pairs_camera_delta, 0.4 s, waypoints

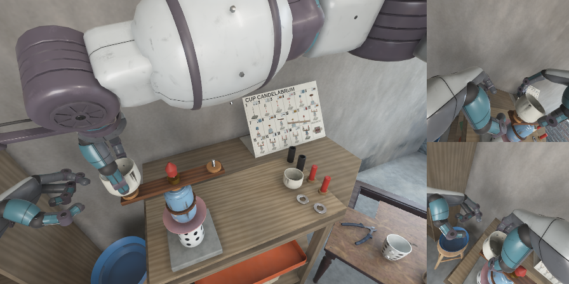R -203 67 416, 10 81 58, -47 -48 74, 63, tips 21 16 153, 34 99 154, 9 100 154. L -297 119 437, 91 4 42, 33 54 -77, 36, tips 23 -19 142, 23 -97 143, 9 -54 93. Camera 652, -10 -80 -59

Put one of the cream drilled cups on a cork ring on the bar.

R: position x=+2 y=+11 z=+8 rotation rx=+0.4 ry=-0.6 rz=-0.2 grip=-15 thumb thumb_x=+1 thumb_y=+21 thumb_z=-2 index index_x=-1 index_y=-12 index_z=-1 middle middle_x=+0 middle_y=-10 middle_z=-2 | L: position x=+0 y=+0 z=+0 grip=+1 thumb thumb_x=+0 thumb_y=+0 thumb_z=+0 index index_x=+0 index_y=+0 index_z=+0 middle middle_x=+0 middle_y=+0 middle_z=+0
